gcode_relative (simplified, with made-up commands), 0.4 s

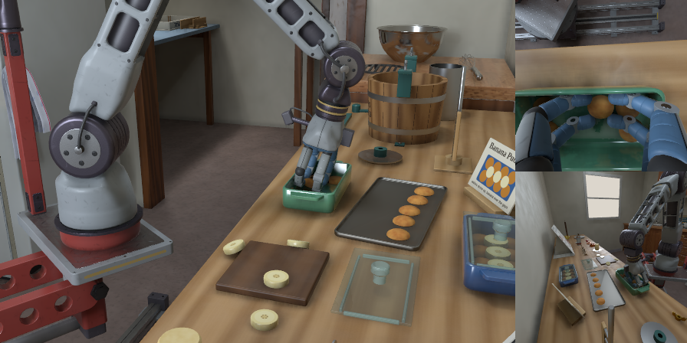R 659 -265 8, -12 18 -98, 84 55 0, 20, tips 18 -19 130, 18 17 130, -18 16 130, -18 -16 130. Base. Camera -67 -1044 422, 57 75 -34, 79 -61 -1

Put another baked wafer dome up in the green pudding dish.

G91 G1 X0.1 Y-0.1 Z0.3 A0.0 B0.0 C0.0 S20.5
M100 (thumb) 0.0 -1.7 0.4
M100 (index) 0.0 2.7 0.7
M100 (middle) 0.0 2.3 0.6
M100 (ring) 0.0 -3.0 1.2
